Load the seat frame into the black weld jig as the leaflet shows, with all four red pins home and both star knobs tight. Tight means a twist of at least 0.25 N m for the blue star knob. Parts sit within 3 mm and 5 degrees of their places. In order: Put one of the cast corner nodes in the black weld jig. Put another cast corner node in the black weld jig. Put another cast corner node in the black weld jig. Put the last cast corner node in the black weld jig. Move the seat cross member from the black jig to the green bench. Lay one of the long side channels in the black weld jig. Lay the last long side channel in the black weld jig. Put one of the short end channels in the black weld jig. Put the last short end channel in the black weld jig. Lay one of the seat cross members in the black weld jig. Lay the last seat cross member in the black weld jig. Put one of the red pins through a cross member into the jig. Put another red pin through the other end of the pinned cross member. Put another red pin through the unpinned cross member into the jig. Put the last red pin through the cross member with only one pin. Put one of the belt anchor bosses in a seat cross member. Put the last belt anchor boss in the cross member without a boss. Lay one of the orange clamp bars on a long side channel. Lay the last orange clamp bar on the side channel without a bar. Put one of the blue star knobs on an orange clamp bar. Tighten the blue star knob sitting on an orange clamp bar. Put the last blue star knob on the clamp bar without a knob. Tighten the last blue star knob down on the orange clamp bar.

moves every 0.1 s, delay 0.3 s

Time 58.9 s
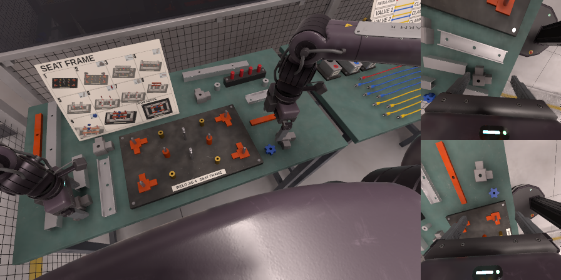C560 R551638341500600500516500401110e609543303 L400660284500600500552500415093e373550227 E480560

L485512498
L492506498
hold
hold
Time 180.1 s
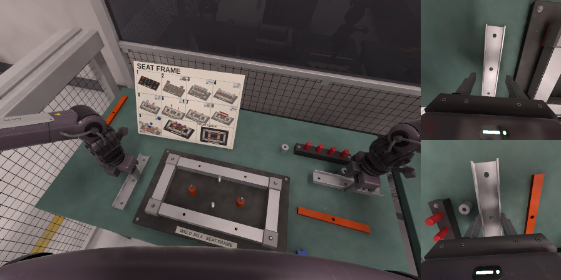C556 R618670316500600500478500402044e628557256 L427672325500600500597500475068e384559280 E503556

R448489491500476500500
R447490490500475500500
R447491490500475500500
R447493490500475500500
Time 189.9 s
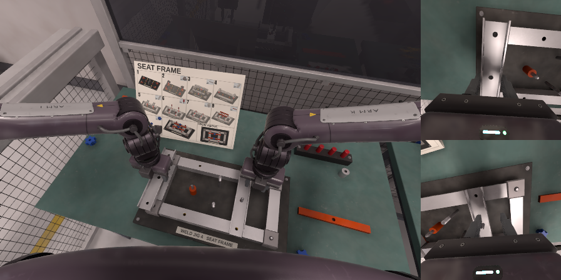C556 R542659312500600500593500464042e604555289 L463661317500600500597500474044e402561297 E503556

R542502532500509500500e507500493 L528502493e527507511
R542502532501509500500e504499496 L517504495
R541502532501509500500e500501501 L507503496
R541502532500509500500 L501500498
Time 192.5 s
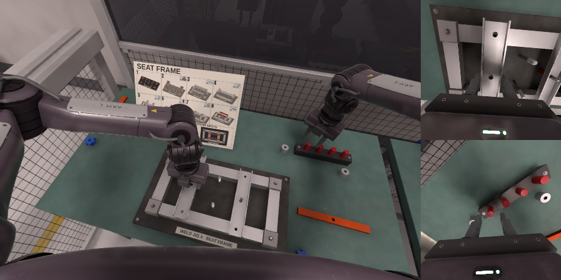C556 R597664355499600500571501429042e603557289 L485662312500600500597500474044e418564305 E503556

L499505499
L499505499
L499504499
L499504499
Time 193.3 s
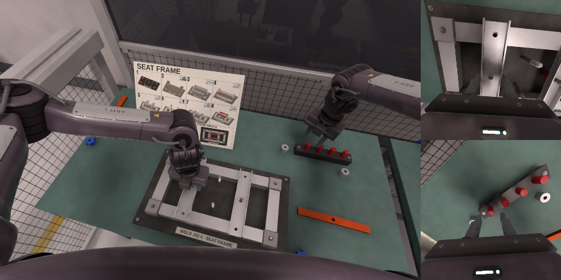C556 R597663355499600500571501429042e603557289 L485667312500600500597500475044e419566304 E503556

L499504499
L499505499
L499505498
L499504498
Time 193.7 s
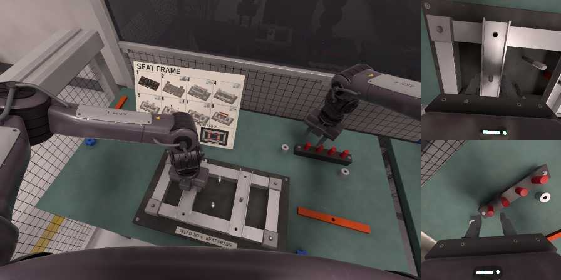C556 R597663355499600500571501429042e603557289 L485669312500600500597500475044e419567304 E503556

L499502499
hold
hold
L499499499500500500500
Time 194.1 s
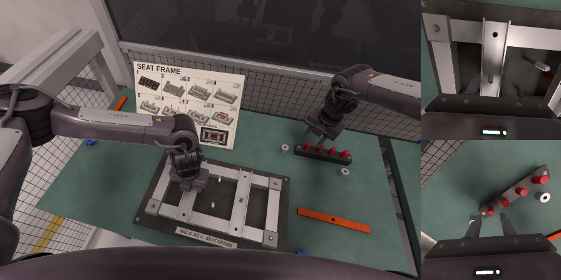C556 R597663356499600500571501429042e603557290 L485670312500600500597500475044e419568305 E503556

hold
hold
hold
R499499498500500500492 L499500499500500500513
hold
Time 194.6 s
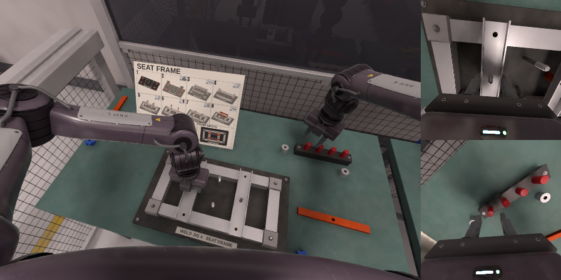C556 R597663355499600500571501429042e603557289 L485670311500600500597500474044e419568304 E503556

hold
hold
hold
L499499499
hold
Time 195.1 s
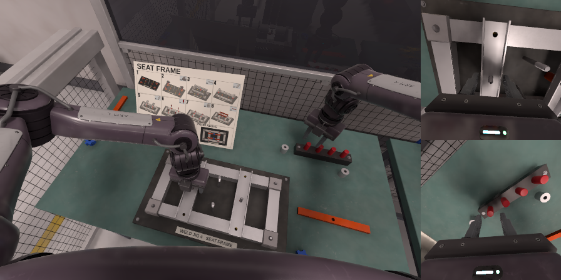C556 R597664355499600500571501429034e603557289 L485670312500600500597500474057e419568304 E503556

R499503499500500499500
R499509500
R499514500
R499516500
R499514499
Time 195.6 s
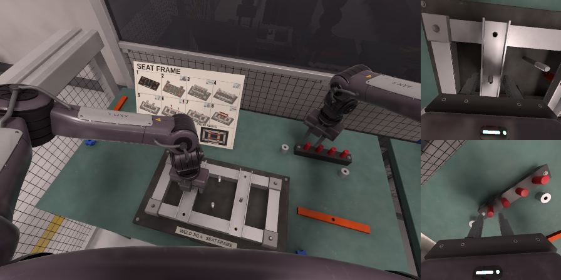C556 R597666356500600500571500429034e602559290 L485670312500600500597500474057e419568304 E503556

R499508498
R499503498
hold
hold
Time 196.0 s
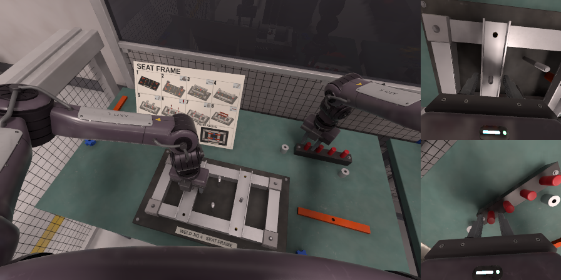C556 R597672356500600500571500429034e600562291 L485670312500600500597500474057e419568304 E503556

R499498499500500499466
hold
hold
R499499498
hold
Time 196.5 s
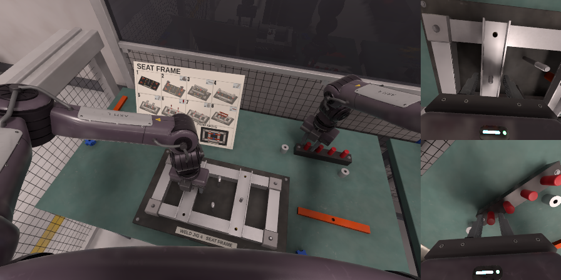C556 R597672356500600500571499429034e599563292 L485670312500600500597500474057e419568304 E503556

hold
hold
hold
R499497498 L499498499
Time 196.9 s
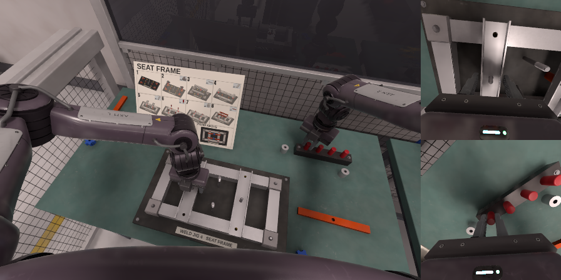C556 R597672356501600500571499429016e599563292 L485670312500600500597500474057e419568304 E503556

R499489498 L499491499501500500500
R499479499 L499484499501500500491
R499473498 L498479498
R496473497 L495478499500499500500
R488479495500500500500 L486485502500498500500
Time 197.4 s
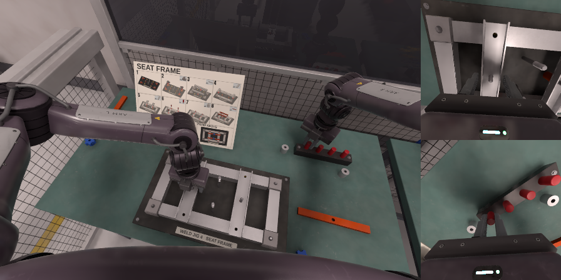C556 R596666356501600500571500429016e601560291 L485665311500600501597500474057e418566304 E503556

R477486494 L475494506500498500500
R464489492 L464499509500497500500
R454490489 L456501510500495500500
R450490488e491496507 L452502511500494500500
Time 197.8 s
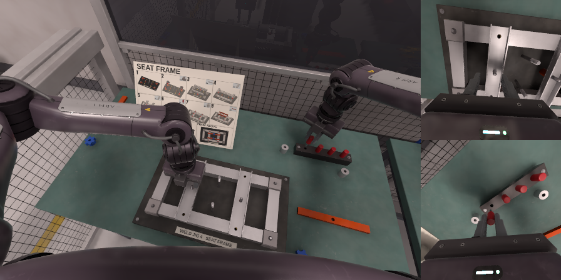C556 R589659355500600500571500429016e604555289 L477660314500600501597500477048e412563303 E503556

R448491488e487497509 L450503512500495500500
R448492487e485500511 L449504513500495500500
R448493487e482501512 L450504513500494500500
R449494488e478499514 L451504513500494500500
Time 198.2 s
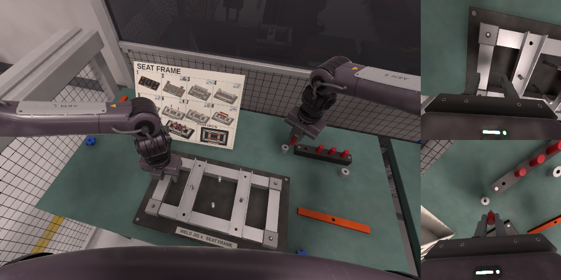C556 R568655350501600500571500429016e602553291 L457661319500600501599500485048e398560293 E503556

R448495488 L451505513500495500500
R448495488 L451505512500495500500
R448495487 L451505513501495500500
R449495487 L451505513501495500500
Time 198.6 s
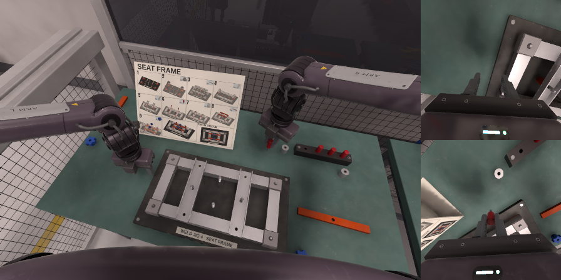C556 R548653346501600500571500429016e594553296 L438664325500600500600500492048e387559283 E503556

R449496488 L451505512500494500500
R449498488e461497514 L452505512500494500500e497498495
R449499488e458494511 L452505513500495501500e500498500
R450499488e457498508 L452504513500495501500
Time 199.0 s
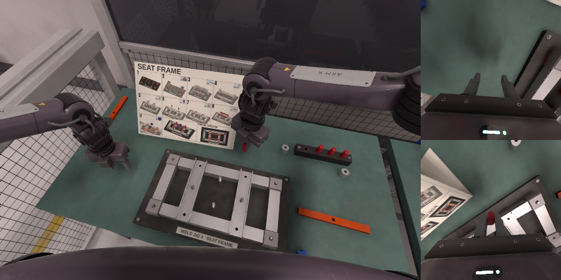C556 R522651340501600500571499429016e582555302 L413667331501600500600499502048e382558276 E503556

R452501488e459506505 L452505511500494500500
R459504489e462508503 L453505512501494500500
R467506491 L455504512501495501500
R478508494 L460503511500496501500
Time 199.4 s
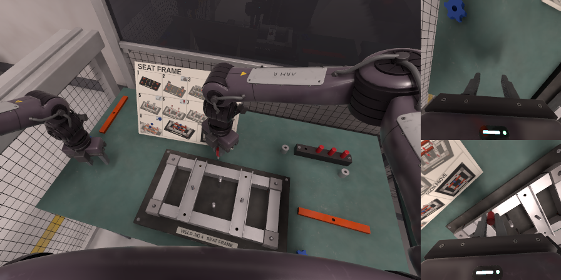C556 R503651336501600500571499429016e564554305 L395669337500600500600500509048e382558275 E503556

R489509496 L467503508500496500500
R497505498 L476502506
L485501504501498501500
R501499498 L493500500
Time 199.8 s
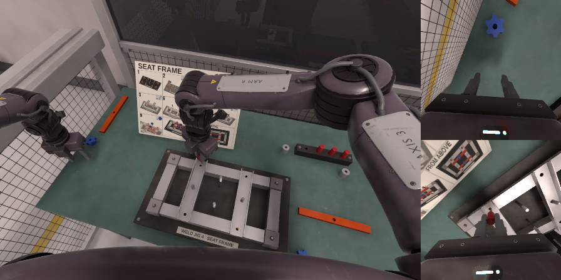C556 R492655333501600500571499429016e555557305 L375671342501600500599499517048e385560278 E503556

hold
L500498498
hold
hold
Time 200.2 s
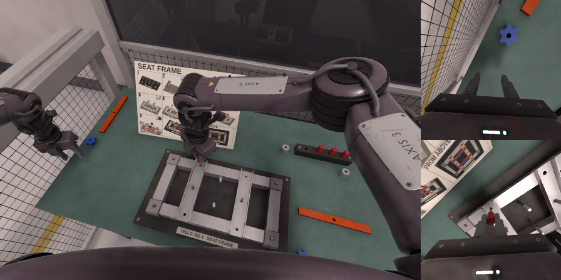C556 R492655333501600500571500429016e554557305 L372672343500600501598500518048e386561280 E503556

hold
R503499499 L503498498
R504499499 L504498498
hold
hold
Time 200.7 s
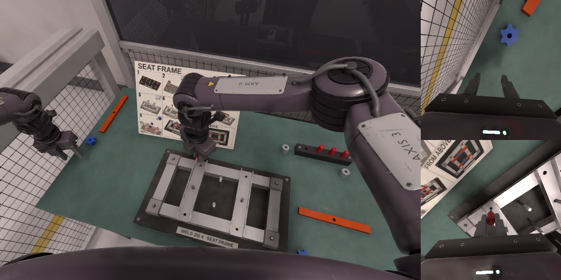C556 R492655333501600500571500429016e555557305 L372672343500600501598500518048e386561280 E503556

R501500499
hold
hold
R500500499
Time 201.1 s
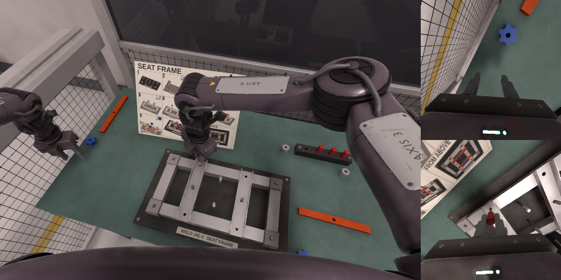C556 R493655334501600500571500429016e555557305 L372671343500600501598500518048e386561280 E503556

R500501499
R501503498
R501505499
R501505499
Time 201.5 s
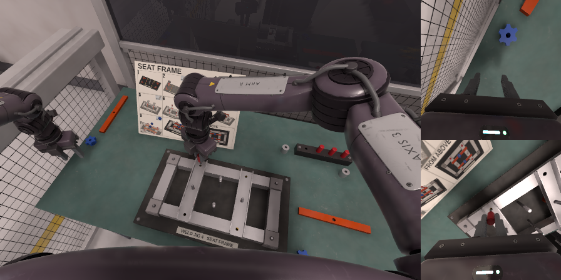C556 R492656334501600500571500429016e554558305 L372671343500600501598500518048e386561280 E503556

R501504499
R502504499
R502505498
R501505498
